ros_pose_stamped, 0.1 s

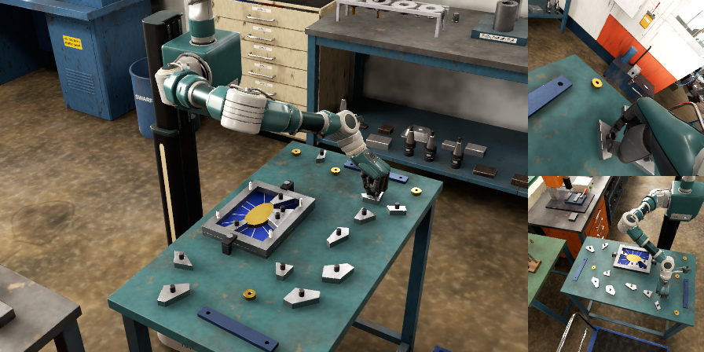R 624 -38 33, 0 0 -100, 100 3 0, 2, tips 15 32 125, 17 56 126, 7 44 71, -10 40 63, -21 39 57. Base. Camera 1051 -1425 993, -42 74 -53, 88 48 -3
pose: {position: {x: 0.6237, y: -0.0385, z: 0.0333}, orientation: {x: 0.698, y: 0.716, z: 0.000, w: 0.002}}
gripper: {position: 0.0023}
thumb: {thumb_x: 0.0154, thumb_y: 0.0323, thumb_z: 0.1246}
index: {index_x: 0.0169, index_y: 0.0556, index_z: 0.1261}
middle: {middle_x: 0.0067, middle_y: 0.0436, middle_z: 0.0711}
ring: {ring_x: -0.0098, ring_y: 0.0399, ring_z: 0.0631}
little: {little_x: -0.0208, little_y: 0.0391, little_z: 0.0568}
base: {forward: 0.0000, left: 0.0000, turn_left: 0.000}

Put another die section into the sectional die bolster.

pose: {position: {x: 0.6231, y: -0.0380, z: 0.0319}, orientation: {x: 0.698, y: 0.716, z: -0.002, w: 0.001}}
gripper: {position: 0.0000}
thumb: {thumb_x: 0.0154, thumb_y: 0.0443, thumb_z: 0.1216}
index: {index_x: 0.0179, index_y: 0.0426, index_z: 0.1221}
middle: {middle_x: 0.0067, middle_y: 0.0436, middle_z: 0.0687}
ring: {ring_x: -0.0098, ring_y: 0.0399, ring_z: 0.0608}
little: {little_x: -0.0199, little_y: 0.0389, little_z: 0.0545}
base: {forward: -0.0001, left: -0.0001, turn_left: 0.000}
